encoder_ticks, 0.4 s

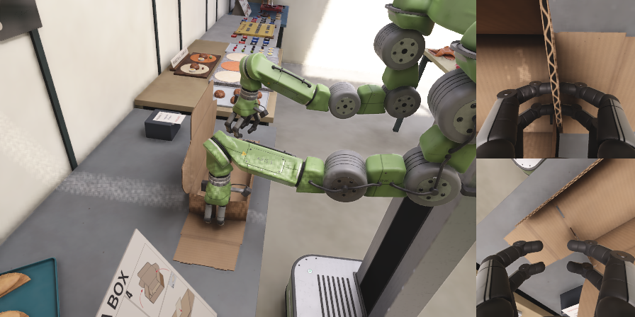R joints 1 -20 89 43 48 -134 -4, 514 -209 113, 10 -3 -99, 60 80 4, 33, tips 19 -25 131, 18 24 131, -18 24 130, -18 -24 131. L joints -10 1 61 35 40 -118 -44, 550 110 2, 1 0 -100, 8 100 0, 0, tips 19 10 130, 18 -5 129, -18 -6 129, -18 9 129. Torso joints 663. Base. Camera 471 764 697, 4 -81 -58, -99 -9 7
2054,1815,3064,2535,2597,520,2003,33,19,-25,131,18,24,131,-18,24,130,-18,-24,131,1929,2055,2743,2448,2504,701,1548,0,19,10,130,18,-5,129,-18,-6,129,-18,9,129,663,0,0,2048

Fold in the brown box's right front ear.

2083,1748,3148,2496,2632,480,2203,31,19,-24,131,18,24,131,-18,24,130,-18,-24,131,1930,2063,2703,2480,2512,689,1554,0,18,2,126,18,8,121,-18,8,122,-18,-5,121,662,0,0,2048
